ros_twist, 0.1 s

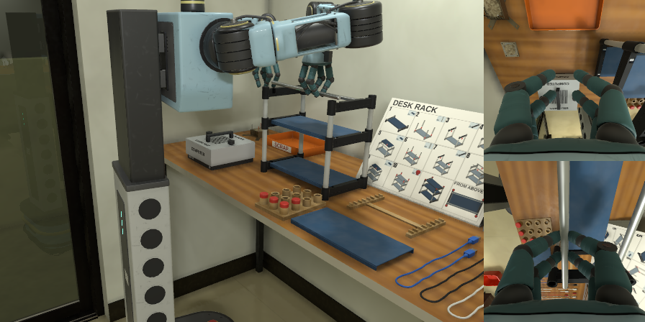R 425 -15 1087, 0 2 -100, 99 16 0, 5, tips 19 -10 129, 19 11 130, -19 11 130, -19 -10 130. L 458 361 1058, 0 -1 -100, 16 -99 1, 25, tips 19 21 131, 19 -21 131, -19 -21 131, -19 21 131. Base. Camera -323 -1117 1297, 40 86 -31, 91 -42 1

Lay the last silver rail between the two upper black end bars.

right_twist: {linear: {x: 0.001, y: -0.006, z: -0.029}, angular: {x: 0.00, y: 0.00, z: 0.00}}
right_gripper: {position: 0.000}
right_thumb: {thumb_x: 0.000, thumb_y: 0.000, thumb_z: 0.000}
right_index: {index_x: 0.000, index_y: 0.000, index_z: 0.000}
right_middle: {middle_x: 0.000, middle_y: 0.000, middle_z: 0.000}
right_ring: {ring_x: 0.000, ring_y: 0.000, ring_z: 0.000}
left_twist: {linear: {x: 0.000, y: 0.000, z: 0.000}, angular: {x: 0.00, y: 0.00, z: 0.00}}
left_gripper: {position: 0.025}
left_thumb: {thumb_x: 0.000, thumb_y: 0.000, thumb_z: 0.000}
left_index: {index_x: 0.000, index_y: 0.000, index_z: 0.000}
left_middle: {middle_x: 0.000, middle_y: 0.000, middle_z: 0.000}
left_ring: {ring_x: 0.000, ring_y: 0.000, ring_z: 0.000}
cmd_vel: {linear: {x: 0.000, y: 0.000}, angular: {z: 0.00}}
